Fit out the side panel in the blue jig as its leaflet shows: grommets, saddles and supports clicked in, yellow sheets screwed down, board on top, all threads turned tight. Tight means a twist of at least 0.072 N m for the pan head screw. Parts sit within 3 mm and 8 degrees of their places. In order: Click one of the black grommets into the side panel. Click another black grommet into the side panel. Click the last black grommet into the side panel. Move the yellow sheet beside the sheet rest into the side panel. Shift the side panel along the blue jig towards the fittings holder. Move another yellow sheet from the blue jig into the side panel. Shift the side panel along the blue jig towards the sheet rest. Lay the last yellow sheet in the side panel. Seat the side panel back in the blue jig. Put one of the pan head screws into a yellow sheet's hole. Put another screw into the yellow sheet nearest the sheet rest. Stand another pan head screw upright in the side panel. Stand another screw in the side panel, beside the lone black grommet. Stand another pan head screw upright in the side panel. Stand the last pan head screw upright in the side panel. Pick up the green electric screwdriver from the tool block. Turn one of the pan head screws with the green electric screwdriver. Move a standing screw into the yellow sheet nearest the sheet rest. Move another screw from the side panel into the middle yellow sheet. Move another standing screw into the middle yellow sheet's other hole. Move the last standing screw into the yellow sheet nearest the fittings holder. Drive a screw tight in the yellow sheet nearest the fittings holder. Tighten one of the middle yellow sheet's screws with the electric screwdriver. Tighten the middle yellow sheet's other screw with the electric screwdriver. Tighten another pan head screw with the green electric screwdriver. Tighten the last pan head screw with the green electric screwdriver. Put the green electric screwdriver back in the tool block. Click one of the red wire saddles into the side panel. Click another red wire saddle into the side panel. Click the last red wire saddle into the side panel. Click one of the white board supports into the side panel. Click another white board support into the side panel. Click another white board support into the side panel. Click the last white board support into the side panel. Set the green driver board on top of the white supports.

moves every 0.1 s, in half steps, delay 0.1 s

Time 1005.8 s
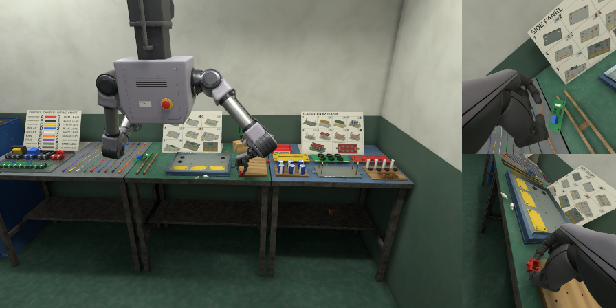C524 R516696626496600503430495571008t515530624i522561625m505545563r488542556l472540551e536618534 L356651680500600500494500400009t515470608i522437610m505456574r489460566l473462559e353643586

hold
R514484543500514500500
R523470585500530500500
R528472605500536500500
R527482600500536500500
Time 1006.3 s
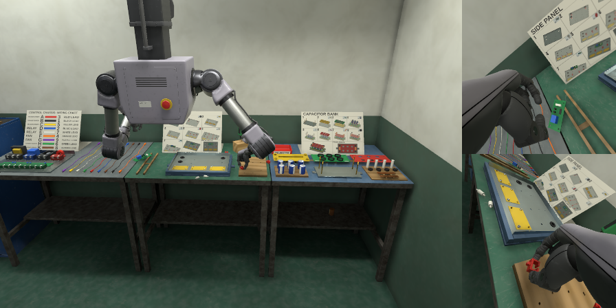C524 R519692638496600503440495580008t515530624i522561625m505545563r488542556l472540551e535622539 L356651680500600500494500400009t515470608i522437610m505456574r489460566l473462559e353643586

R528488605500536500500
R528494605501536498500
R528500607501538498500
R527506602501536498500
R527516600501536498500
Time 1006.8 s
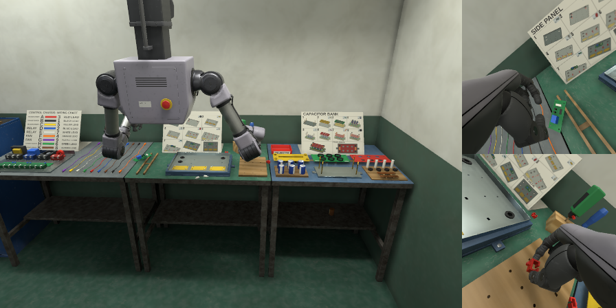C524 R527690667497600504471495596008t515530624i522561625m505545563r488542556l472540551e523635561 L356651680500600500494500400009t515470608i522437610m505456574r489460566l473462559e354643586

R525524593501534498500
R515532562501522498500
R506536526501510498500
R502534507
R500522500
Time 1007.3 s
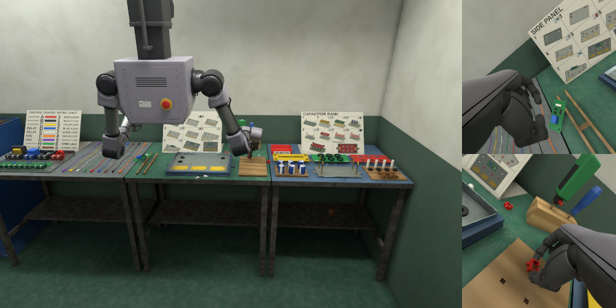C524 R532698683498600504492496600008t515530624i522561625m505545563r488542556l472540551e512638581 L356651680500600500494500400009t515470608i522437610m505456574r489460566l473462559e354643586

R500512500
hold
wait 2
Rt502507498i500494498
Rt501500500i500499500
Rt500499500i500501500
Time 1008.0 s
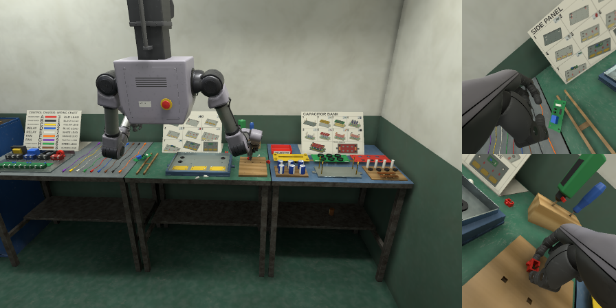C524 R532700684498600504492495600008t515530624i522561625m505545563r488542556l472540551e511639582 L356651680500600500494500400009t515470608i522437610m505456574r489460566l473462559e353643586

hold
Rt500499500i500501500
hold
Rt500496500i500504500
Rt500497500i500503500
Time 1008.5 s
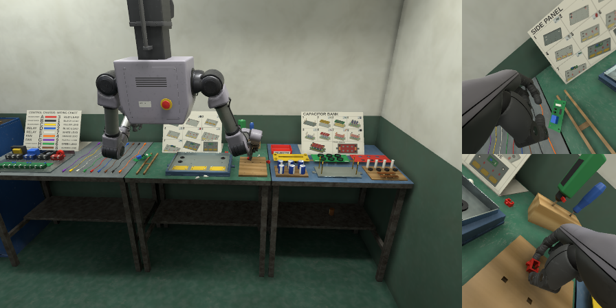C524 R532700684498600504492496600011t515527624i522563625m505545563r488542556l472540551e511639582 L356651680500600500494500400009t515470608i522437610m505456574r489460566l473462559e353643586

hold
hold
R501492498
R501478498501500498500
R501470498i500501500m500499505r500499504l500499503
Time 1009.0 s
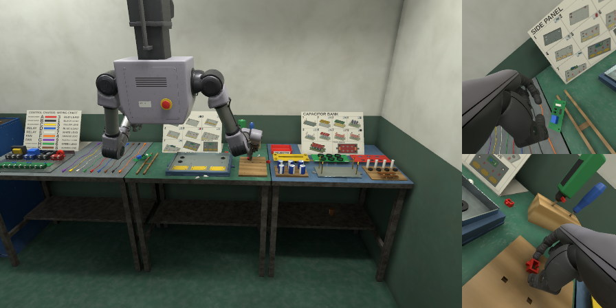C524 R532700684498600504492496600016t515525624i522566625m505545563r488542556l472540551e511639582 L356651680500600500494500400009t515470608i522437610m505456574r489460566l473462559e353643586

R500470500i500502500m500500506r500499505l501498505
R502476501498502508500m500500506r500499505l500498507
R506486500494506521500m500500506r500499506
R513492499492508531500m500499505r500499505l500500503
R517498498491508535500r500499504l500500502
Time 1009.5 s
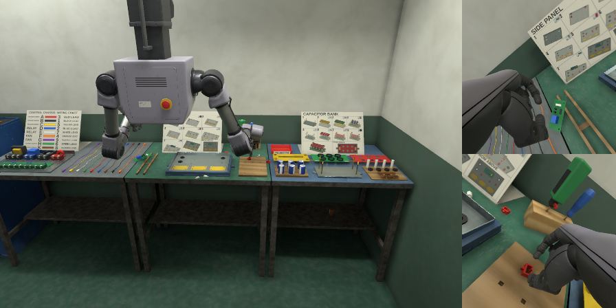C524 R532693683492600503494497600016t515525624i522568625m505544570r489541562l473537558e515637581 L355651680500600500494500400009t515470608i522437610m505456574r489460566l473462559e353643586

R518502496491510535500m500500502
R516504496491510533500
R516506496493508533500
R515504498493510533500
R515504498491510533500
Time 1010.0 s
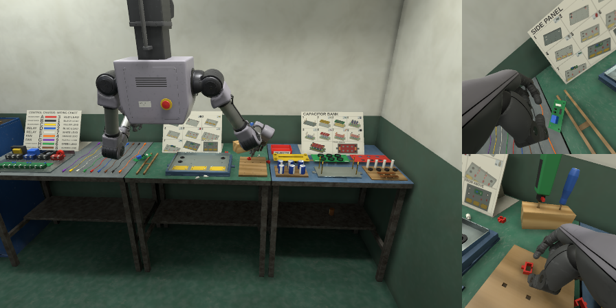C524 R535693682460592497502504600016t515525624i522568625m505544574r489540566l473537559e525631586 L355651680500600500494500400009t515470608i522437610m505456574r489460566l473462559e353643586

R514506495491510533500
R511504497493506525500
R506502500497504512500
hold
R498502499500500500500
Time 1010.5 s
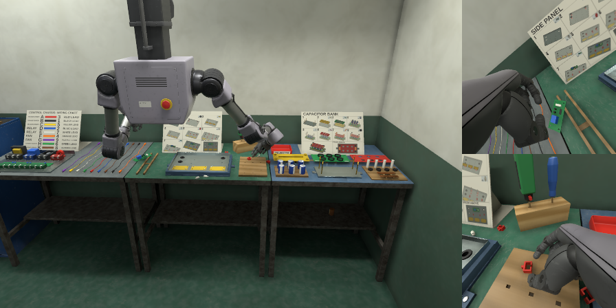C524 R538694681439579496508512599016t515525624i522568625m505544574r489540566l473537559e529626593 L356651680500600500494500400009t515470608i522437610m505456574r489460566l473462559e353643586

hold
hold
R486504507500494500500t500498500i500502500
R474510512500490500500
R476516514500492500500
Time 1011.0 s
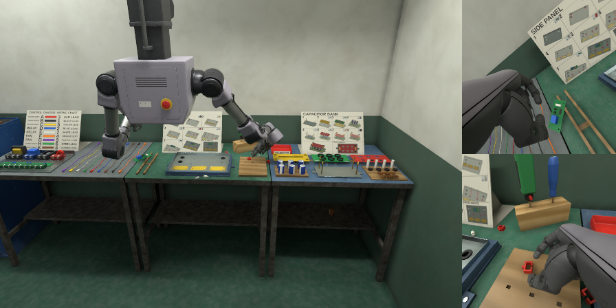C524 R536694682439579495506512599017t515524624i522568625m505544574r489540566l473537559e528626594 L356651679500600500494500400009t515470608i522437610m505456574r489460566l473462559e353643586

R485522509500496500500
R495526503
R498526499
hold
R500504500
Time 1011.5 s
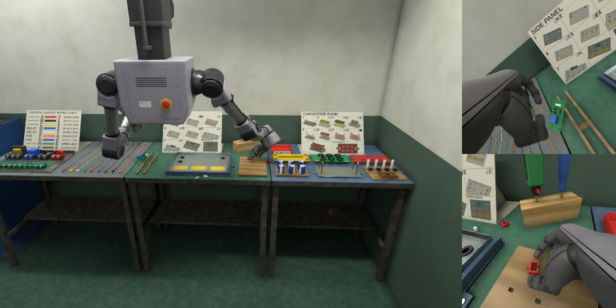C524 R533700684439579492502511599019t515523624i523570625m505544574r489540566l473537559e524625601 L356651680500600500494500400009t515470608i522437610m505456574r489460566l473462559e353643586

hold
Rt500501500i500499500
Rt500505500i499496500
hold
Ri499496500
Rt500503500i499495500
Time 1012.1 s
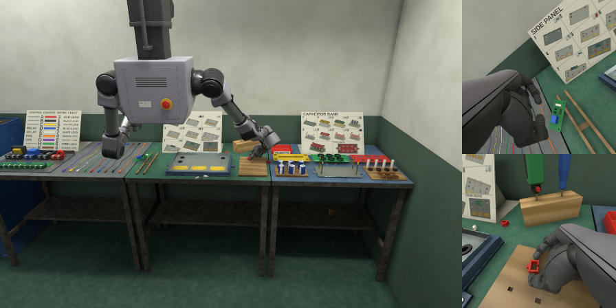C524 R533701684439579492502512599014t515526624i522567625m505544574r489540566l473537559e524625602 L356651680500600500494500400009t515470608i522437610m505456574r489460566l473462559e353643586

Rt500503500
Rt500503500i499495500
Rt500499500i500499500
Rt501507498i500492497m500500499r500500499l500500499
Rt502515496i499486495m500500497r500500497l500500497
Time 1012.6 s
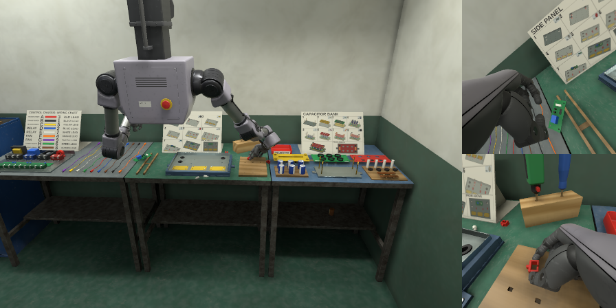C524 R533701684439579492502511599010t515528624i522562626m505544574r489540566l473537559e524625602 L356651680500600500494500400009t515470608i522437610m505456574r489460566l473462559e353643586

Rt502520494i498482493
Rm500500497r500500497l500500497
Rt503519494i498482493m500500497r500500497l500500498
Rm500500497l500500498
Rm500500497r500500497l500500498
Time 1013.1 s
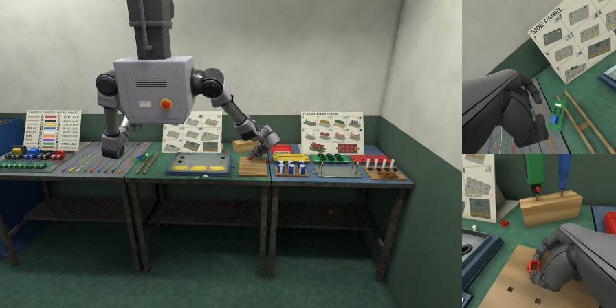C524 R533701684439579492502512599007t513530624i522561625m505544570r489540561l473537555e524625602 L356651680500600500494500400009t515470608i522437610m505456574r489460566l473462559e353643586

hold
R500492500t504519494m500500497r500501497l500501498
R500480500
R500468500t505519494m500500497r500501498l500501498
R500462500
R500474500
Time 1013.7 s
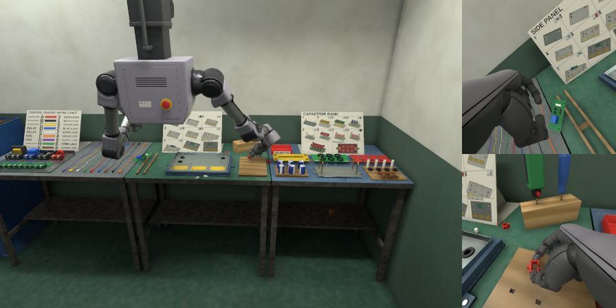C524 R533696684439579492503512599007t513531624i522561625m505544565r488541557l473538552e525626598 L356651680500600500493500400009t515470608i522437610m505456574r489460566l473462559e353643586

R500490500m500501498r500501499l500501499
hold
hold
hold
hold
R500460500
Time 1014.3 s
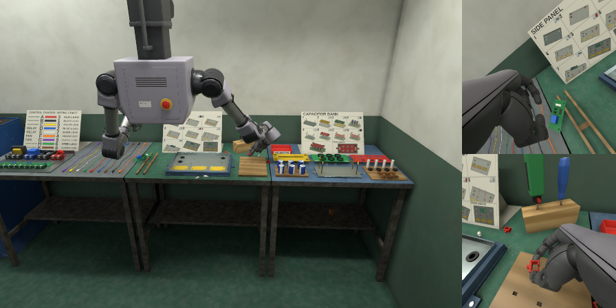C524 R533693684439579492502512599007t514530624i522561625m505545562r488542556l472540551e527627596 L356651680500600500494500400009t515470608i522437610m505456574r489460566l473462559e353643586

R500428500
R501448498
R500484500
hold
hold
